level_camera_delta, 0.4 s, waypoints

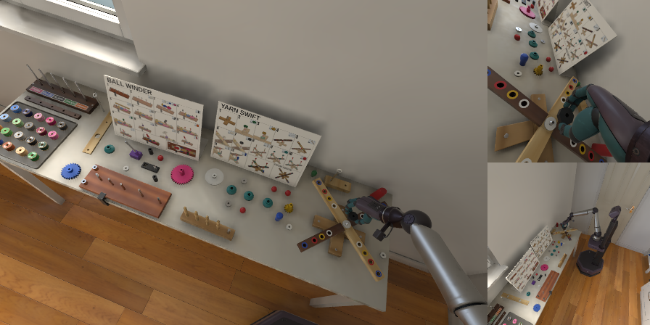R 508 905 320, 0 100 0, -53 0 85, 30, tips 16 24 124, 24 69 125, 7 68 125, -10 43 56, -22 42 51. Base. Camera 1058, 9 86 50, 100 -10 0

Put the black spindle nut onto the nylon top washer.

R505501499500500500485t502517496i499492498m500492497r500500500l500500500 B500500500
